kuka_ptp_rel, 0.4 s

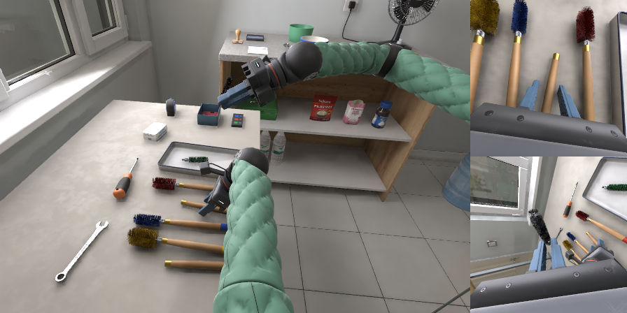R joints 94 66 -83 121 -126 49 -63, 814 -274 306, 83 31 -47, -28 -50 -82, 11. L joints 84 10 -95 91 -130 79 85, 842 -186 18, 56 -1 -83, -2 -100 0, 37. Torso joints 504. Camera 680 308 577, 14 -79 -59, -98 -20 4

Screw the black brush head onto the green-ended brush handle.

R: PTP_REL {A1 -0.05, A2 0.03, A3 -0.02, A4 0.03, A5 -0.08, A6 -0.04, A7 0.04}
R: GRIP(0.0)
L: PTP_REL {A1 0.83, A2 0.11, A3 0.44, A4 0.40, A5 0.84, A6 0.58, A7 -0.20}
